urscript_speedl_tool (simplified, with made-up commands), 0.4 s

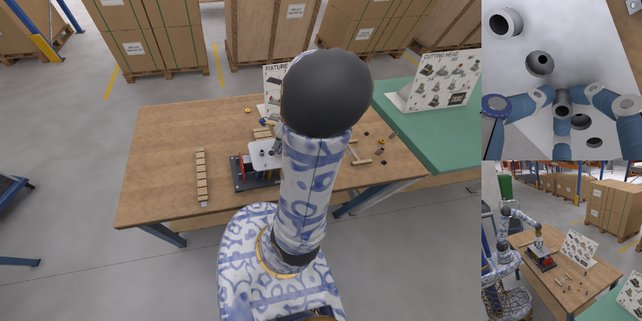R 164 562 426, 2 100 -4, 77 1 64, 19, tips 0 -15 147, 14 8 146, -17 10 147. Base. Camera 714, 0 83 55, 100 0 0

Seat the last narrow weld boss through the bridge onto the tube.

speedl(in_tool([-0.003, -0.002, -0.079, 0.00, 0.00, 0.00]), a=5)
rq_move(180)
set_thumb([0.000, -0.032, 0.000])
set_index([0.022, 0.012, 0.000])
set_middle([-0.021, 0.011, 0.000])
set_base([0.000, 0.000, 0.000])
